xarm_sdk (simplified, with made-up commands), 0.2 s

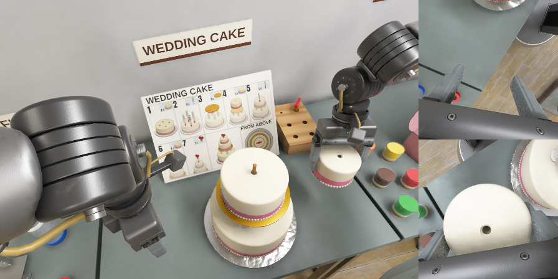R 343 -270 197, -24 17 -96, 55 84 1, 95. L 398 175 284, 0 0 -100, -100 4 0, 71. Base. Camera 189 139 704, 60 -29 -75, -51 -86 -8
right.set_servo_cartesian([342.7, -270.0, 197.2, 179.6, -17.2, 146.8])
right.set_gripper_position(734)
left.set_servo_cartesian([398.0, 175.0, 283.7, -179.9, 0.0, -92.2])
left.set_gripper_position(550)
base.move(0.0, 0.0, 0.0)

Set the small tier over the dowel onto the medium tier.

right.set_servo_cartesian([351.0, -242.6, 247.1, 179.7, -17.5, 146.9])
right.set_gripper_position(712)
left.set_servo_cartesian([397.9, 175.3, 283.7, -179.9, -0.1, -92.2])
base.move(-0.2, 0.0, 0.0)
